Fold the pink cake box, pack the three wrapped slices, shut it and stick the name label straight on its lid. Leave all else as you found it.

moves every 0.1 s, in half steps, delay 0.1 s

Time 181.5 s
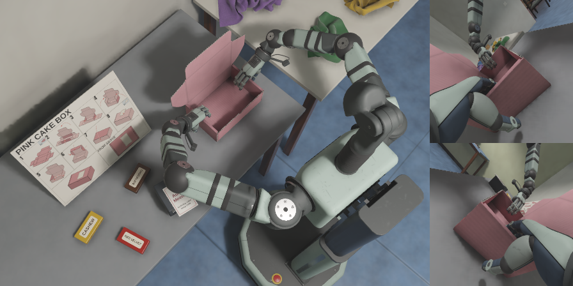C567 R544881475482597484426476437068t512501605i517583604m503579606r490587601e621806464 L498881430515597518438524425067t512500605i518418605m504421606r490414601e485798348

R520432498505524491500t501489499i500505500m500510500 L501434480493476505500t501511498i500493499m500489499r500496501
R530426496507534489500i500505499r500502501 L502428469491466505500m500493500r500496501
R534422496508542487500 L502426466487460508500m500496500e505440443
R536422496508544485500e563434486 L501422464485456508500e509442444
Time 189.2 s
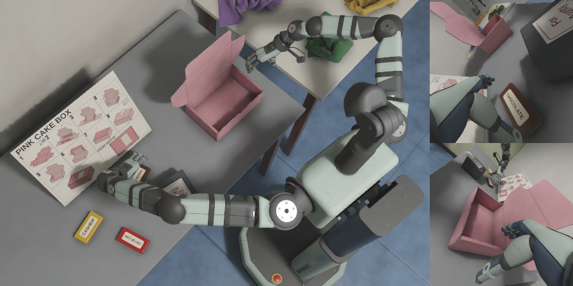C567 R554855475491600497404491474081t513489603i518589604m503589606r489590602e643782461 L439886379500600499453499412080t513532589i518390589m503389591r489389587e482803328

L504540500
L504536500
L502522500
hold
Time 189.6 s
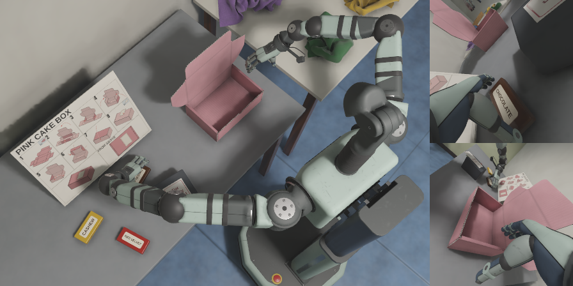C567 R554855475491600497404491474081t513489603i518589604m503589606r489590602e643782461 L439893379500600499453499412080t513532589i518390589m503389591r489389587e482810330

hold
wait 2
Lt500498502i500502502m500502502r500502502
Lt500495504i500505504m500505504r500505505
Lt500491507i500509507m500509507r500508507
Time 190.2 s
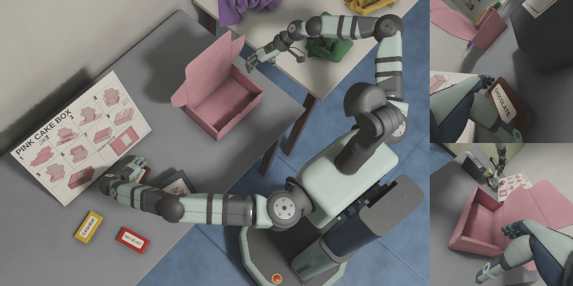C567 R554855475491600497404491474081t513489603i518589604m503589606r489590602e643782461 L439893379500600499453499412080t513531590i518391590m503390592r490390588e482810331

Lt500489508i500511508m500511508r500511508
Li500511508m500512508r500512508
Lt500494504m500512507r500512507
Lt500501500i500501500m500499499r500502501
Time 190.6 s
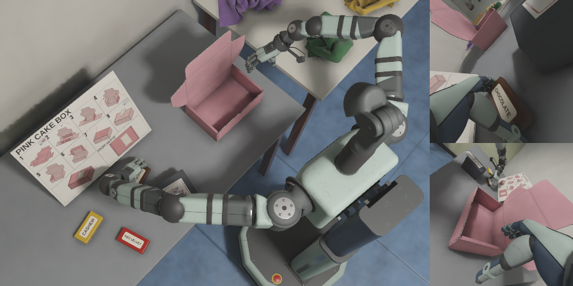C567 R554855475491600497404491474081t513489603i518589604m503589606r489590602e643782461 L439893379500600500453500412080t513522597i518399598m503401601r490401597e482810331

L504500498500500500500t500501498i500501500m500497497r500501500
Lt500497501i500502500m500497497
Lt500497500i500504501m500501499r500501501
Lt500495503i500508504m500506503
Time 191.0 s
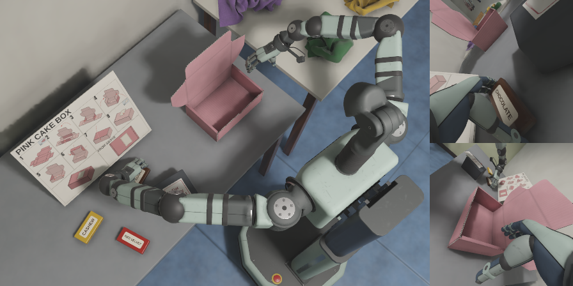C567 R554855475491600497404491474081t513489603i518589604m503589606r489590602e643782461 L439893379500600500453500412080t513522597i518401598m503401599r489403598e481810330

Lt500494503m500506503r500502501
Lr500503501
Lt500493503i500508503m500505502
hold
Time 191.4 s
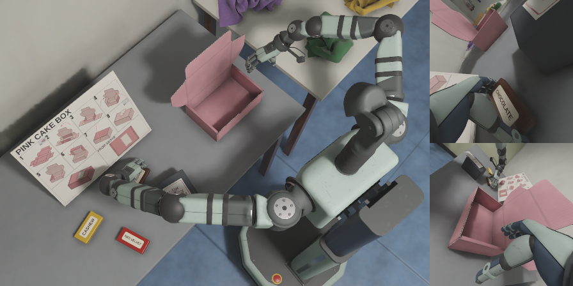C567 R554855475491600497404491474081t513489603i518589604m503589606r489590602e643782461 L439893379500600500453500412080t514520598i518403599m503404601r489404599e481810330

Li500508504
L502498498t498494502
hold
hold
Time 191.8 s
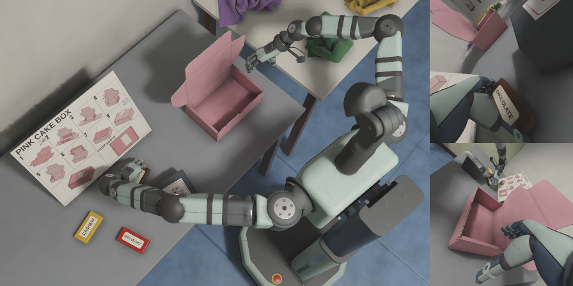C567 R554855475491600497404491474081t513489603i518589604m503589606r489590602e643782461 L439893379500600500453500412080t513519599i518402600m503404602r489404599e481810330

hold
R556500497501520494500 L504486500
R610502496502538488500 L504470500t498496501i500510503r500503501
R640502494502546488500 L504442500
R632502493501544490500 L506426497
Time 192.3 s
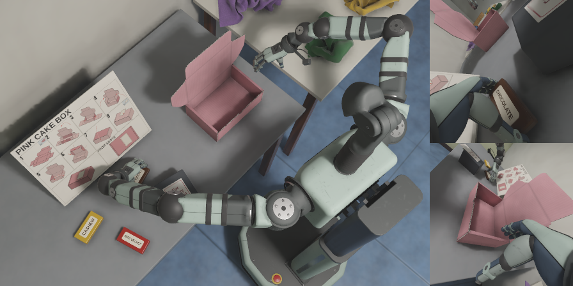C567 R568856475496600500400496491081t513489603i518589604m503589606r489590602e660780458 L439889379501600500453500412080t513519599i518403600m503405602r489404599e481805329

R582502496501528492500 L504418500
R530502498 L502420502
R500502502500502498500 L505424505500496500500
L517430510500492500500e511450474
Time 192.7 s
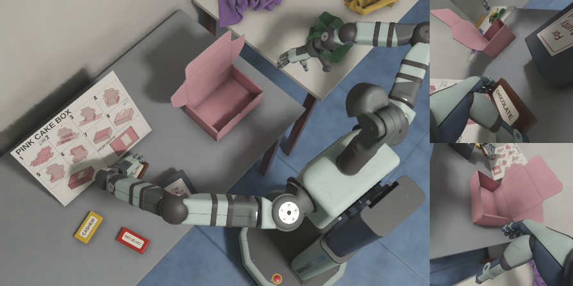C567 R582856474500600500400500508081t513489603i518589604m503589606r489590602e669781455 L440873379500600500453500412080t513518599i518403600m503404602r489404599e483793326

L545448521500482500500
R506496497 L575468533500472500500
L594486545498462500500
L605494553498456500500t498497501r501504502
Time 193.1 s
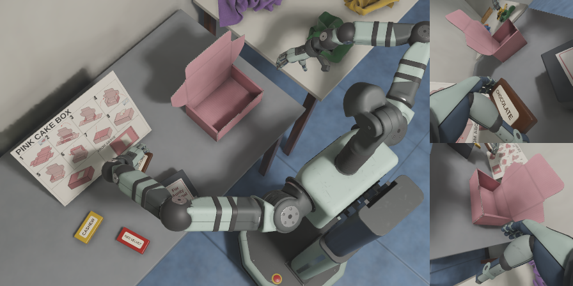C567 R582856475500600500400500509081t513489603i518589604m503589606r489590602e669781455 L450864385500600500468500405080t513518599i518403600m503404602r489404599e486785316

L610498557500452500500
L610500557500454500500
L608498561500456502500t497497501r500505502e501488524
L603498566500458502500
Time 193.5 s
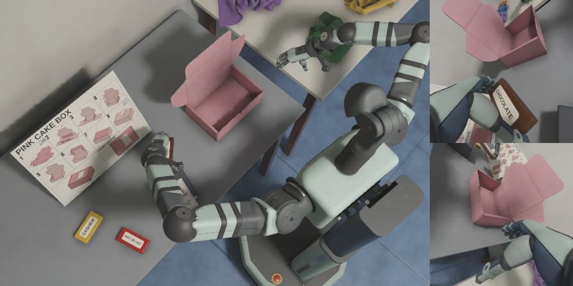C567 R582856475500600500400500509081t513489603i517589604m503589606r489590602e669781455 L472864397500600499501499400080t513519599i518404600m503405602r490405599e487782314

L596500571500462502500
L592498577502464500500
L587498584502468500500
L584498588500472500500
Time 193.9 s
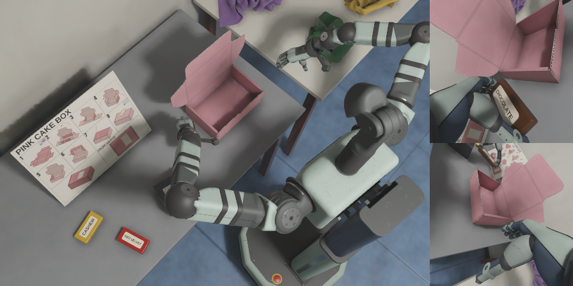C567 R582856475500600500400500509081t513489603i517589604m503589606r489590602e669781455 L492864414500600499529499404080t513519598i518404600m503405602r490405600e490774336

L582498590500472500500
L580498591502472500500e565494631
L580498593502472502500e574504626
L580498591502472502500t499497501m500503501r500506502
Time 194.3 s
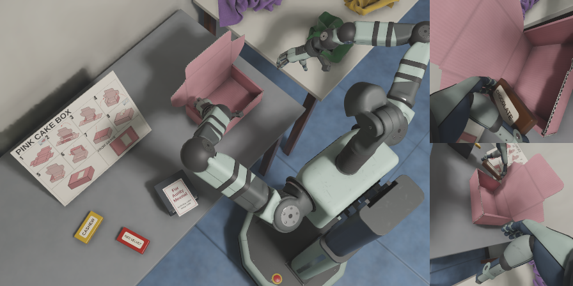C567 R582856475500600500400500509081t513489603i517589604m503589606r489590602e669781455 L509864434500600499547499412080t512519598i518404600m503405602r490405600e503772365

L580498591500474500500
L580498591500474500500
L578498591502474500500
L573498584502474502500
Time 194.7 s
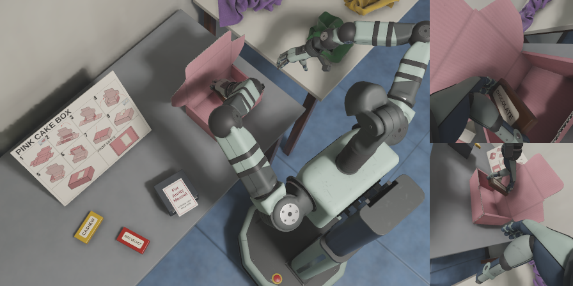C567 R583857475500600500400500509081t513489603i518589604m503589606r489590602e669781455 L525864454500600499563499423080t513519598i518404600m503405602r489405600e524776386

L547498553502484502500
hold
hold
hold
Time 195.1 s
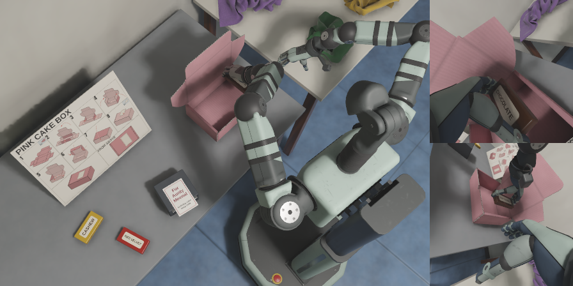C567 R583857475500600500400500509081t513489603i517589604m503589606r489590602e668781455 L533864464500600499570500429080t514519598i518404600m503405602r489405600e533780392

L500498496
L502498498500500500500
R502500500
R500500500 L500498498
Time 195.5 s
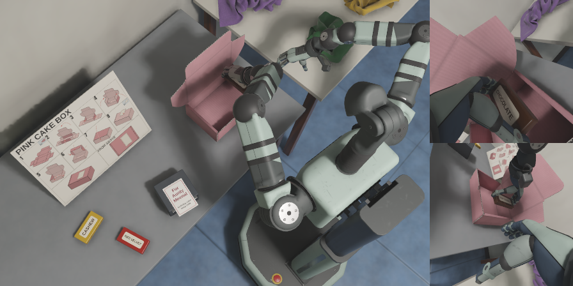C567 R583857475500600500400500509081t513489603i517589604m503589606r489590602e669781455 L533864464500600500570500429080t514519598i518404600m503405602r489405600e533780392

hold
hold
hold
Lt497497501i500508504
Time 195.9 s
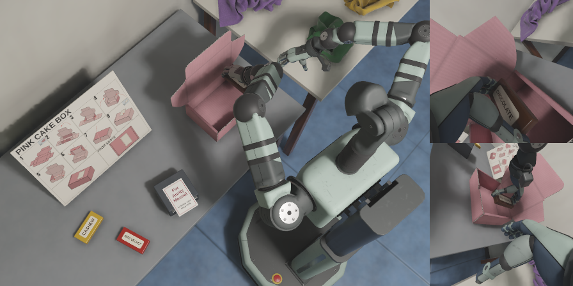C567 R582857475500600500400500509081t513489603i517589604m503589606r489590602e668781455 L533864464500600500570500429080t514519598i518404600m503405602r489405600e533780392

L502512498
L502536498
L502556498
L500564498
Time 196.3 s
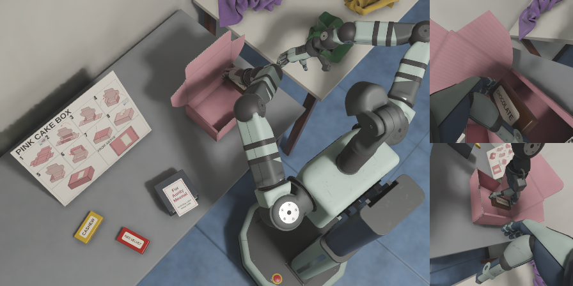C567 R582857475500600500400500509081t513489603i518589604m503589606r489590602e668781455 L533871464500600500570500429080t513520598i518403600m503405602r489405600e533784393

L500564498
L500562496e498556514
L501554496e491556509
L500548496e493550507
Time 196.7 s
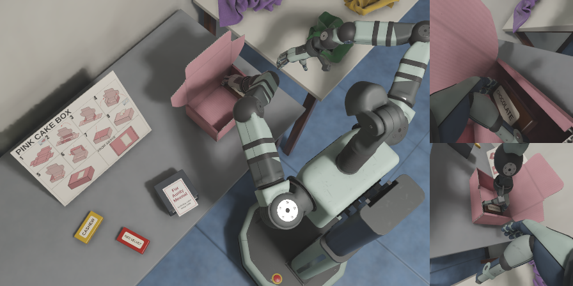C567 R582857475500600500400500509081t513489603i517589604m503589606r489590602e668781455 L533884464500600499570500429080t513520598i518403600m503405602r489405600e533795396

L498540496e499540506
L500538496
L502526498
hold
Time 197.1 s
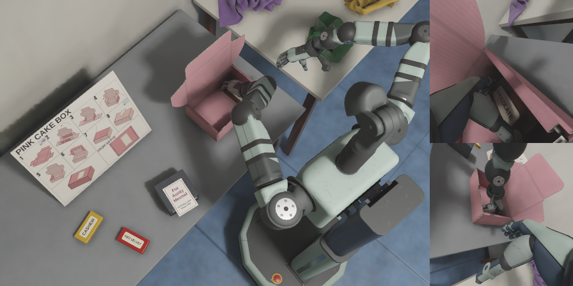C567 R582857475500600500400500509081t513489603i517589604m503589606r489590602e668781455 L533892464500600500571500429080t513520598i518403600m503405602r489406600e533801397

L500502496
L500502496
hold
L500498498500500500500
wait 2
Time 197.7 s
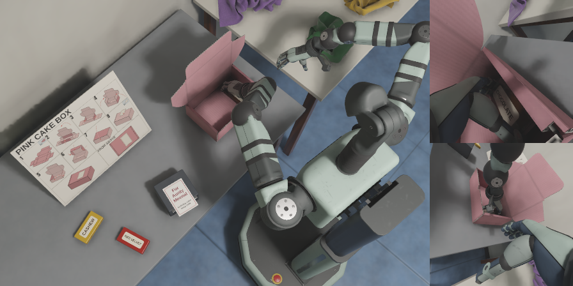C567 R582857475500600500400500509081t513489603i518589604m503589606r489590602e668781455 L533892464499600501570501429080t513520598i518403600m503405602r489406600e533801397

hold
L500498498500500500500
hold
hold
hold
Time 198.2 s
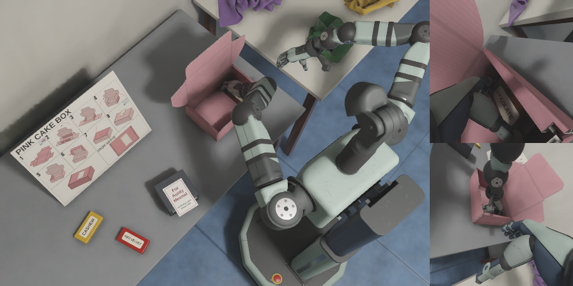C567 R582857475500600500400500509081t513489603i518589604m503589606r489590602e668781455 L533892464499600501570501429080t513520598i518403600m503405602r489406600e533801397

L500500496t498497501i500507502m501501500r501503501
Lt499499500i500502501m500501500r500501500
L500502496498500498500t500501500i500499500m500499500r500499500
Li500499500m500499500
Lt500502499m500499499r500499500
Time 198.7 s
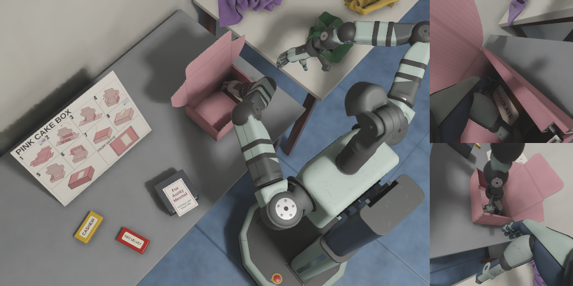C567 R583857475500600500400500509081t513489603i518589604m503589606r489590602e668781455 L533892464500600500570500429080t513521598i518400599m503403602r489404599e533801397

Lt498501499i500501500m500499499r500499499
Lt501503497i500498498m500497497r500497497
Lt501507494i500493494m500493495r500494495
Lt499507493i500493493m500493495r500493495
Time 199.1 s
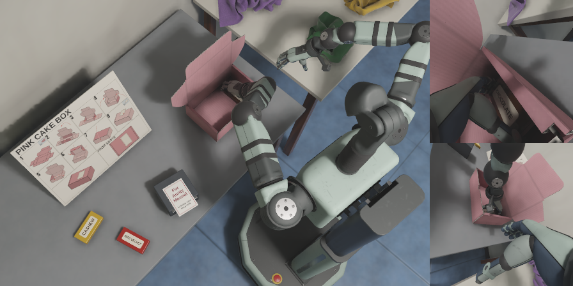C567 R582857475500600500400500509081t513489603i517589604m503589606r489590602e668781455 L533892464500600500570500429080t514525595i518399597m503400599r489401597e533802397

Lt498504496i500496496r500493495
Lt499499501i500500499r500496497
Li500501501m500499499
Lt500498502
